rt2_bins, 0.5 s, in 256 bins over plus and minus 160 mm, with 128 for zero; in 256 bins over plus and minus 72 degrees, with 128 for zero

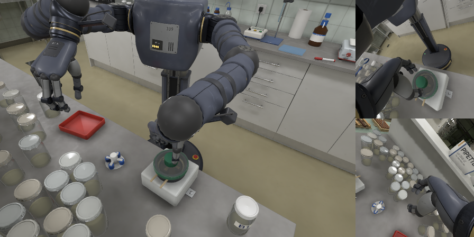R 610 -72 252, 0 0 -100, 100 0 0, 37, tips 15 21 124, 23 73 125, 6 73 125, -10 40 66, -21 39 59. L 587 180 139, -1 1 -100, 87 50 0, 52, tips 15 -14 124, 24 -81 125, 6 -81 125, -10 -40 67, -22 -39 60. Base. Camera 931 272 535, -76 -18 -63, -27 96 5

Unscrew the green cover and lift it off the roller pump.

0 128 128 128 128 128 128 156 128 128 128 128 128 128 128 128 128 128 128 128 128 128 128 128 127 107 127 128 114 116 128 128 128 128 128 128 128 128 128 128 128 128 128 128 128 128 128 128
